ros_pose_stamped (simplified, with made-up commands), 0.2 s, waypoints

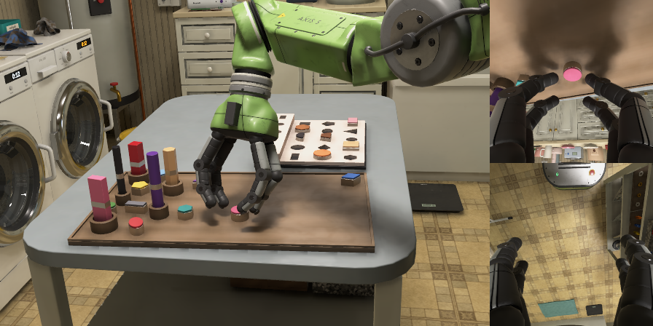R 388 -28 127, 0 0 -100, 0 100 0, 126, tips 18 -74 147, 18 74 147, -18 74 147, -18 -74 147. L 186 527 42, -42 6 -90, -14 -99 0, 34, tips 18 25 147, 18 -25 146, -18 -25 147, -18 25 147. Base. Camera -523 235 401, 87 33 -37, 34 -94 -5
right_pose: {position: {x: 0.3878, y: -0.0281, z: 0.1271}, orientation: {x: 0.000, y: -1.000, z: 0.001, w: 0.001}}
right_gripper: {position: 0.1261}
right_thumb: {thumb_x: 0.0184, thumb_y: -0.0738, thumb_z: 0.1467}
right_index: {index_x: 0.0184, index_y: 0.0736, index_z: 0.1467}
right_middle: {middle_x: -0.0184, middle_y: 0.0736, middle_z: 0.1467}
right_ring: {ring_x: -0.0184, ring_y: -0.0736, ring_z: 0.1467}
left_pose: {position: {x: 0.1858, y: 0.5265, z: 0.0418}, orientation: {x: -0.973, y: 0.069, z: 0.218, w: 0.016}}
left_gripper: {position: 0.0345}
left_thumb: {thumb_x: 0.0184, thumb_y: 0.0254, thumb_z: 0.1467}
left_index: {index_x: 0.0184, index_y: -0.0251, index_z: 0.1464}
left_middle: {middle_x: -0.0184, middle_y: -0.0253, middle_z: 0.1469}
left_ring: {ring_x: -0.0184, ring_y: 0.0251, ring_z: 0.1468}
base: {forward: 0.0000, left: 0.0000, turn_left: 0.000}

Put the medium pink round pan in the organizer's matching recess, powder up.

right_pose: {position: {x: 0.3875, y: -0.0283, z: 0.1272}, orientation: {x: 0.000, y: -1.000, z: 0.000, w: 0.001}}
left_pose: {position: {x: 0.1855, y: 0.5258, z: 0.0349}, orientation: {x: -0.974, y: 0.070, z: 0.217, w: 0.016}}
left_gripper: {position: 0.0343}
left_thumb: {thumb_x: 0.0184, thumb_y: 0.0258, thumb_z: 0.1464}
left_index: {index_x: 0.0184, index_y: -0.0249, index_z: 0.1470}
left_middle: {middle_x: -0.0184, middle_y: -0.0255, middle_z: 0.1470}
left_ring: {ring_x: -0.0184, ring_y: 0.0254, ring_z: 0.1469}
base: {forward: 0.0000, left: 0.0001, turn_left: 0.000}
